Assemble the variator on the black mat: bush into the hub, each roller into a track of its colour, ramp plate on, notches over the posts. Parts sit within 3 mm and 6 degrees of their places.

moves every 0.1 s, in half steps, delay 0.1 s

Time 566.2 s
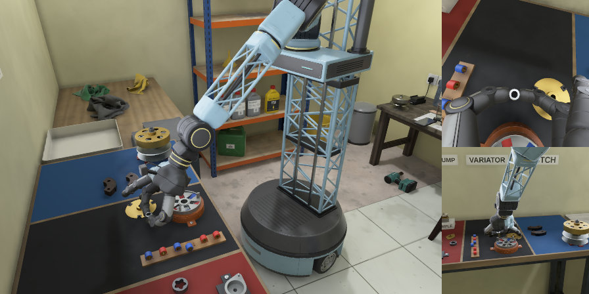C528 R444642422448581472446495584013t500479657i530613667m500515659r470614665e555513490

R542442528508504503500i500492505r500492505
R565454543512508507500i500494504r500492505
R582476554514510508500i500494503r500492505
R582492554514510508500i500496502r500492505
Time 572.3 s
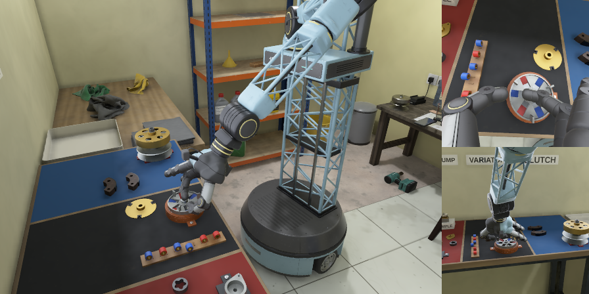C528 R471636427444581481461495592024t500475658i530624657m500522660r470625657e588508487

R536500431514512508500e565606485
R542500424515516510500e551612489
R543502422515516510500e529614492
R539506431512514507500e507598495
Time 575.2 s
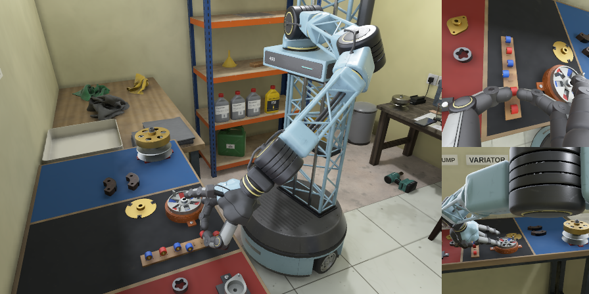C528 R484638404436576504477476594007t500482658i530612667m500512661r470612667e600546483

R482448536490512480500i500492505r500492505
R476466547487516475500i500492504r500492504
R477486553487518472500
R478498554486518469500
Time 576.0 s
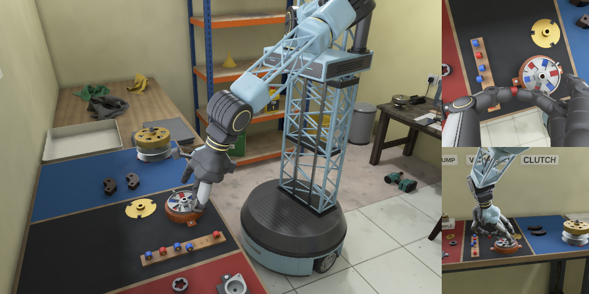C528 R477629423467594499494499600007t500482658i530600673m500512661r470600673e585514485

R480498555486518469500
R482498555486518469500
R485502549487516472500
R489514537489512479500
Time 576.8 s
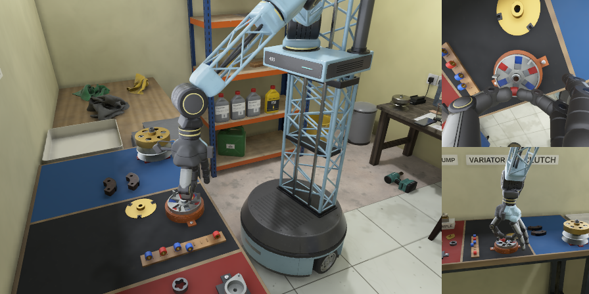C528 R473635438495599488514512598007t500482658i530600673m500512661r470600673e559499493

hold
hold
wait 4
R500500497508502496500
R501502496517504491500
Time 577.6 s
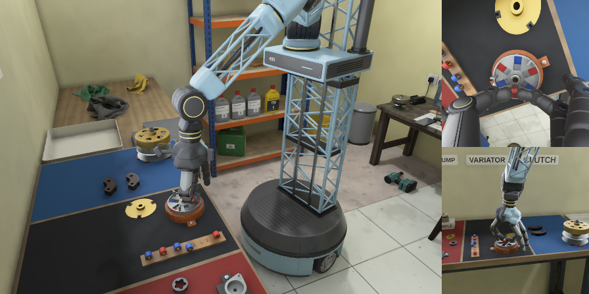C528 R473636438495599488514512598007t500482658i530600673m500512661r470600673e559501492

R501504496521504489500
R501502498521504489500
R500500500513504493500
R500504500
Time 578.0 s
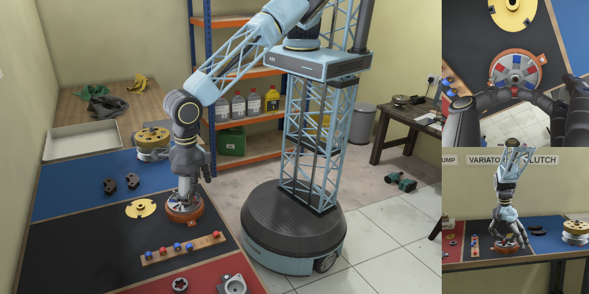C528 R473637437500600500517500599007t500482658i530600673m500512661r470600673e557509490

R499506502500500500500
R500508503
hold
R500502503503500500500
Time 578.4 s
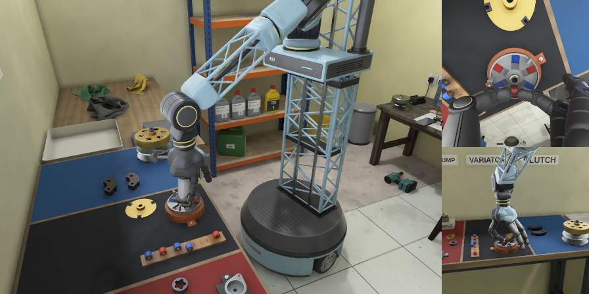C528 R474638438503600504518495598007t500482658i530600673m500512661r470600673e556512490

R500500503511500499500
R500502500515500497500
R500502497512500497500
hold
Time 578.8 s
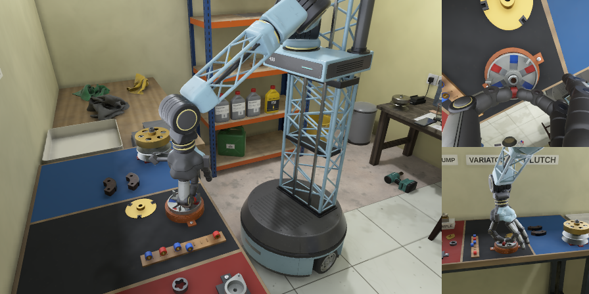C528 R474638438503599510518489598007t500482658i530600673m500512661r470600673e556515489

R500500500
hold
hold
hold
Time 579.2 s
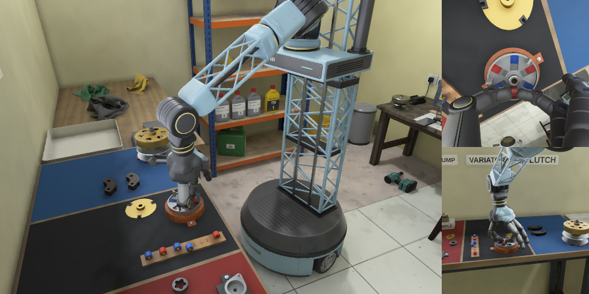C528 R474638438504599513518487598007t500482658i530600673m500512661r470600673e555517489

hold
Rt500501499m500497498
Rt500499500m500499500
Rm500501500
Rt500499500
Rt500498500i500507496m500505500r500507496
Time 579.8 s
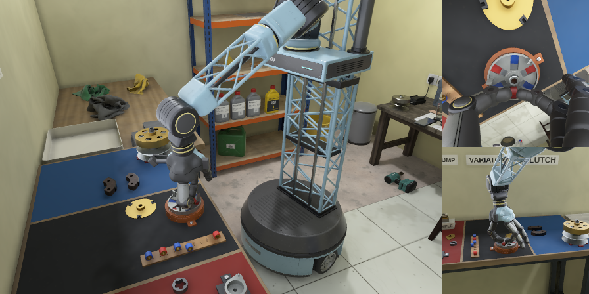C528 R474638438504599513518487598007t500481658i530600673m500512660r470600673e555517489

Rt500495500i500513492m500508500r500514492
Rt500493500i500514491m500509500r500515491
Rt500495500i500512492r500513491
R498498499t500498500i500509494r500511492
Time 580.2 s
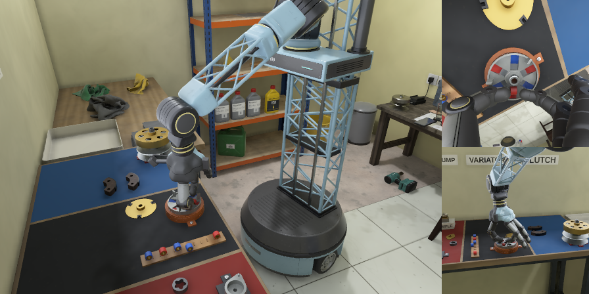C528 R474638438504599513518487598018t500477658i530611667m500519660r470612667e555517489

R498490493500496503500i500506496r500509493
R498482483502490507500i500506496
R501484466503484512500i500506496
R501494453504478518500r500502499e538528487
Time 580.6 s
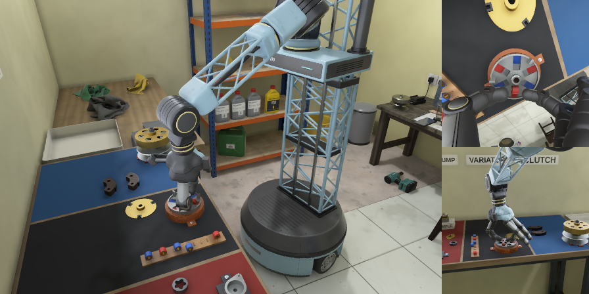C528 R473636436502599513515487598024t500475658i530621660m500522660r470623658e556517489

R500500444504472521500
R504502442506472522500i500501499
R503500444506472522500
R503502444503472522500
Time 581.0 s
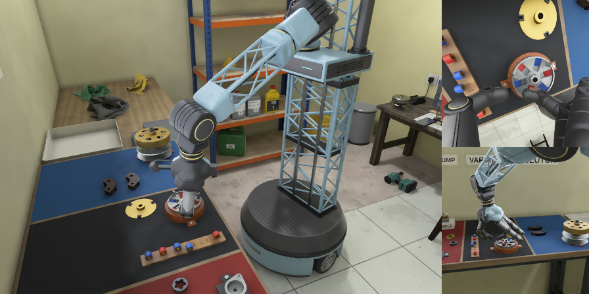C528 R473635425486598516499484599024t500475658i530623659m500522660r470624658e562524486

R504500442503472522500r500502498
R506500444503472522500
R506500444503472522500
R506502444504474521500
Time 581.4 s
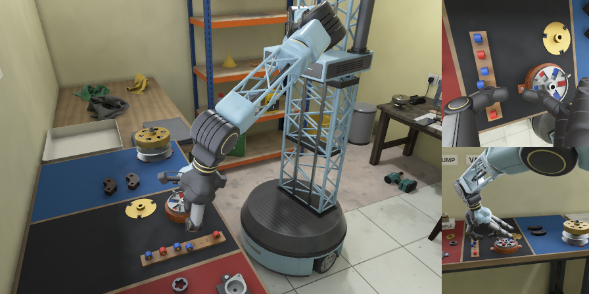C528 R473635413468594514482479596024t500475658i530623658m500522660r470623659e568531484

R506500444504474521500r500503497
R506504447504474521500
R507506455502476520500
R507512465502482514500
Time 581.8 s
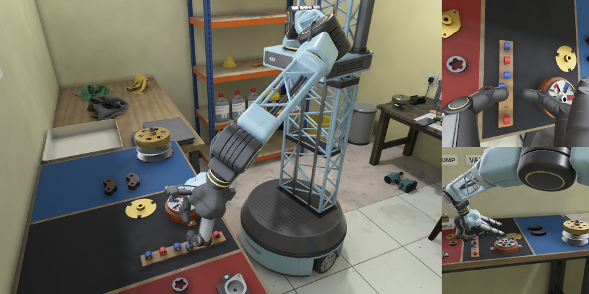C528 R474636401453588510467472590024t500475658i530623658m500522660r470623659e572539483

R502518481501490508500
R498524496
R499518502
hold
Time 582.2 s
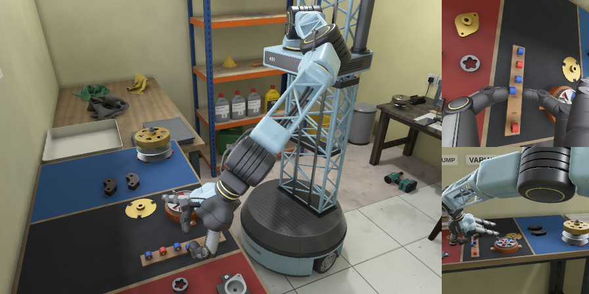C528 R475639396446584507462468587024t500475658i530623658m500522660r470622659e574545483

R500500500
hold
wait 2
R500506503t500503500m500496500r500502498
R500512503t500505500m500494500
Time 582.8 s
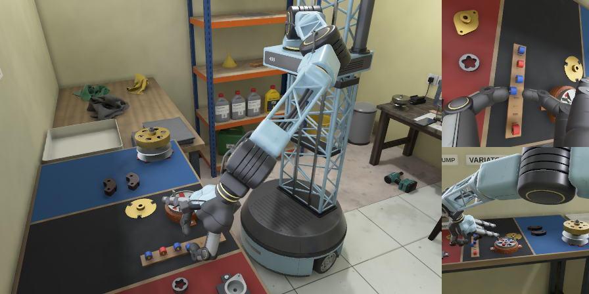C528 R475640396446584506462469587023t500475658i530623658m500522660r470622659e574546483

R502516501t500505500
R500512500t500504500m500494500
R500508500t500503500m500494500
Rt500503500m500494500
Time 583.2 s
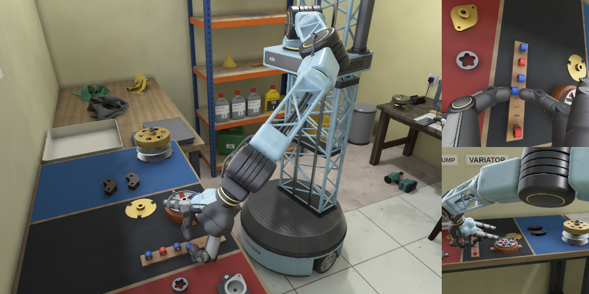C528 R475643397446584507462469587012t500480658i530623658m500515661r470621660e573547483

Rt500504500m500494500
R499500502t500501499m500499499
Ri500501499m500496497r500502498
Rt500502498i500497503m500494496r500498501
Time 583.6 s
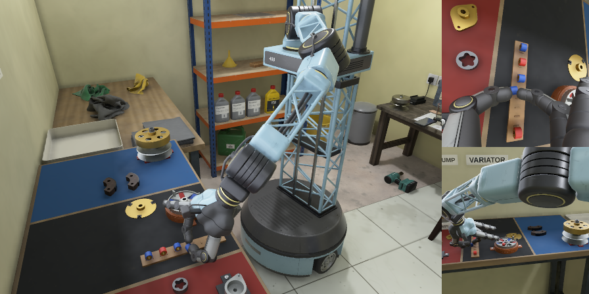C528 R475643397446584506462469587007t500482658i530623658m500512661r470621660e573548483

R500500500i500493506r500495504
R500498500t500503498i500492507r500495504
R500492500i500492506r500497502
R500482500r500498501
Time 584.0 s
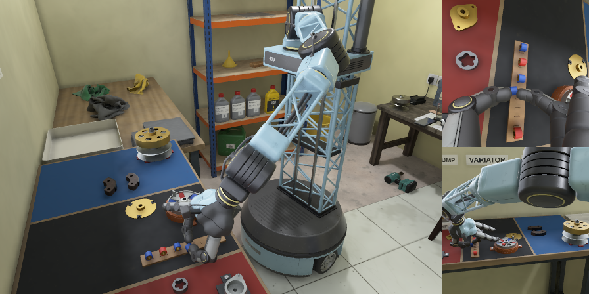C528 R475643397446584506462469587007t500482658i530616665m500512660r470613667e573548483

R499462502497500500500i500496503
R498446506497502500500i500495503r500502499
R492440524497510500500
R483446545498518503500e528456499
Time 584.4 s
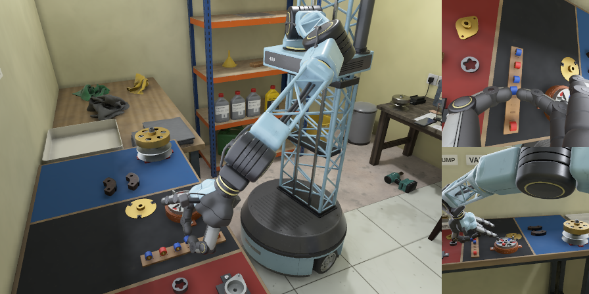C528 R475635397446584506463470588007t500482658i530609669m500512660r470607671e576542483

R472466565495526503500i500496502e533470500
R470486578492530504500i500495503
R468500584492534504500
R469500585493534505500i500496502r500501499
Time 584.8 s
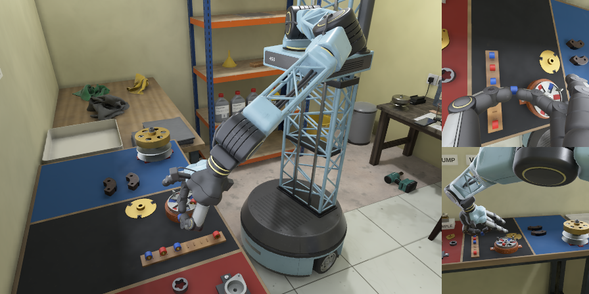C528 R469629411446583511480474595006t500482658i530604672m500512660r470609669e582534483

R474500586493534505500
R475500584492534504500
R477500581492534504500
R479502575495530503500
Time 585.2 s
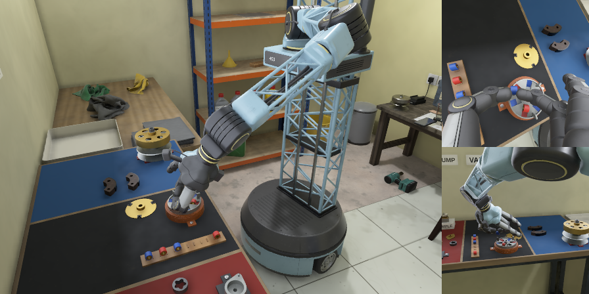C528 R464629429447583519505480598006t500482658i530601673m500512660r470606671e585531483

R488516554496522502500
R493528532499514502500
R497532513
R499528504
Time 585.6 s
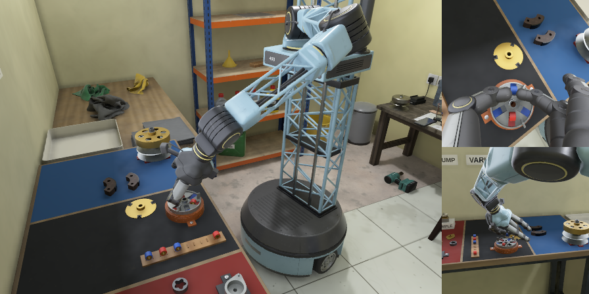C528 R461633439449583524519483597006t500482658i530601673m500512660r470606672e586532483

R500516500
hold
hold
hold
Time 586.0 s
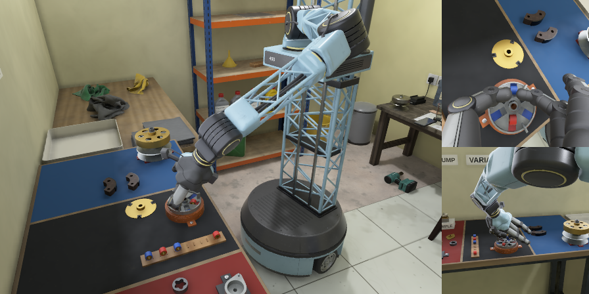C528 R461636439449582525519483597006t500482658i530601673m500512660r470606672e585535483

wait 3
R503498502497500495500
R505496504493498489500
R503496502
R502502501
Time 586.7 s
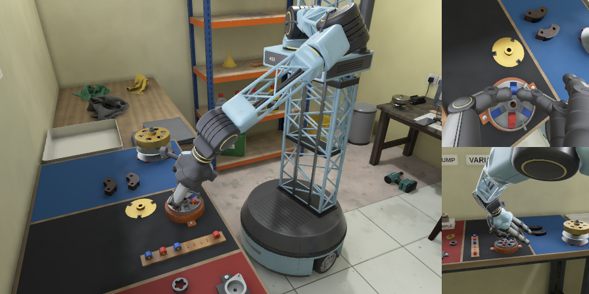C528 R462636439452585522518485597006t500482658i530601673m500512660r470606672e584531483

R501508498498500499500
R500508500
R500504500
R501502496497500500500
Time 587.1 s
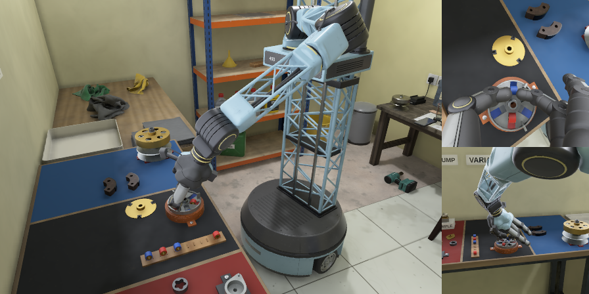C528 R462637439453586521517486597006t500482658i530601673m500512660r470606672e583530483

R501502498489500501500
R500502503482500504500
R501500506480500502500
R501502506485500503500
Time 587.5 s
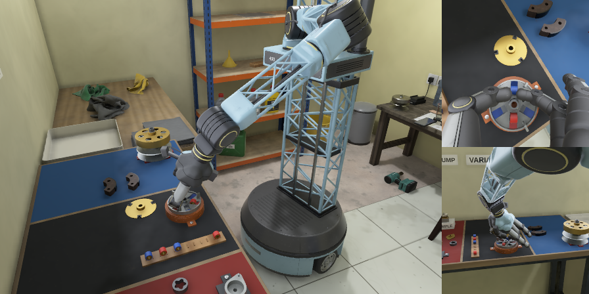C528 R462638439452587513517494598006t500482658i530601673m500512660r470606672e584528483

R499502504490500503500
hold
hold
R500500500
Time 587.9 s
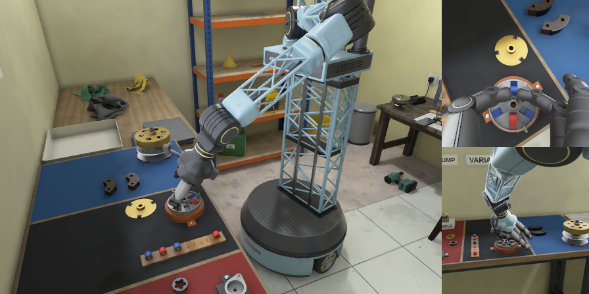C528 R462638439451587508517501598006t500482658i530601673m500512660r470606672e586524484

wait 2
Rt500502499i500499500m500497498r500503498
R497498500t500501500i500499500m500499500r500501500
Rt500499500i500501500m500501500
R499500502i500501500
Rt500498500m500502500r500499501
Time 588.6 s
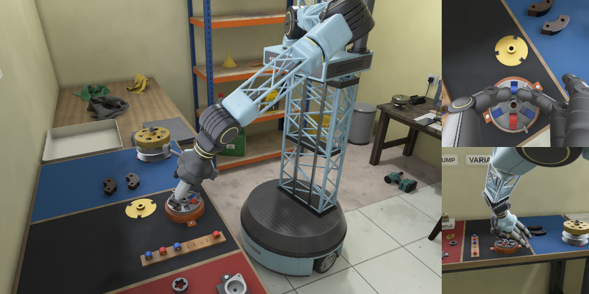C528 R462638439451587508517501598007t500482658i530600673m500512660r470606672e586524484

Rt500495500i500511493m500507500r500509494
Rt500493500i500516490m500510500r500513491
Ri500516489r500513490
R500494500t500497500i500513490r500510492
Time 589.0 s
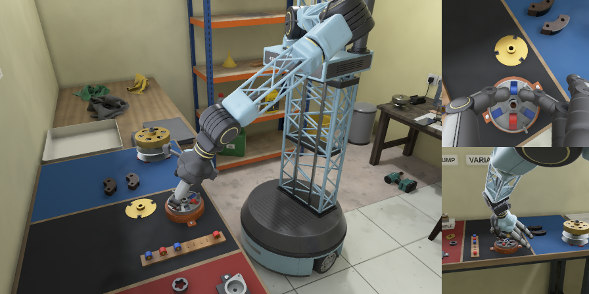C528 R462638439451587508517501598017t500477658i530610668m500518660r470613667e586524484

R498472499t500499500r500508493e509490502
R501454493502496501500t500501500i500506495r500505496
R503460470508484503500t500501500r500504496
R505482448511474506500
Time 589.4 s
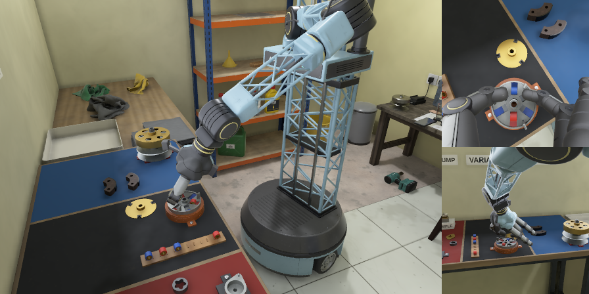C528 R462633439450586508517500599024t500475658i530623658m500522660r470621660e587522484

R504498437513470510500
R506500437513468510500
R509498436513466510500
R506500437511468509500
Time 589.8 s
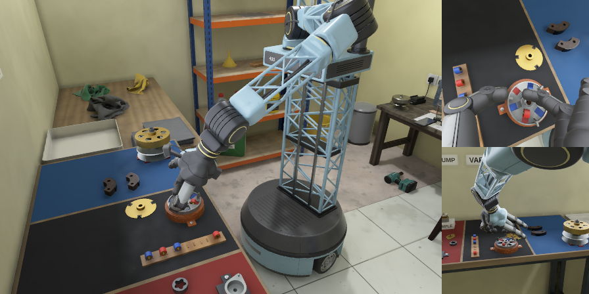C528 R463631427444583505496492600023t500475658i530624657m500522660r470624657e588526483

R508502435511468509500
R509500436513468510500
R514500437513466510500
R514500437511468509500
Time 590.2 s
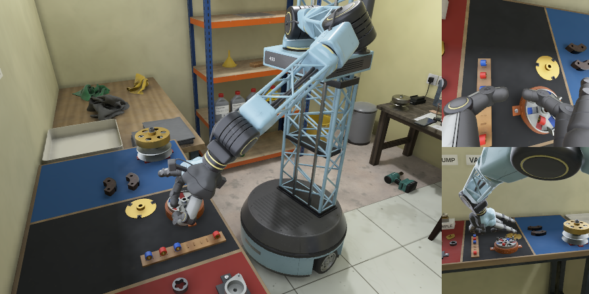C528 R465631413439579499474481595023t500475658i530624657m500522660r470624657e588531483

R514500437511468509500
R512506443509470507500
R509526459506480505500
R505544481503490502500
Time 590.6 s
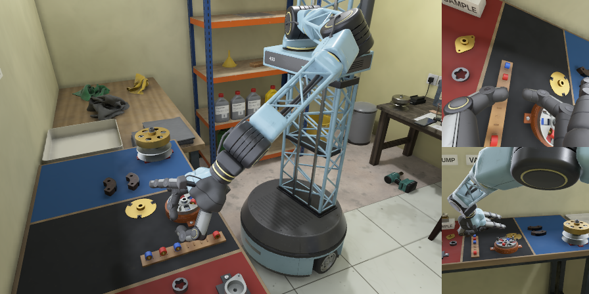C528 R467631400435576492455471584023t500475658i530624657m500522660r470624657e587535483

R502548494
R498532499499498502500
R499516502
hold
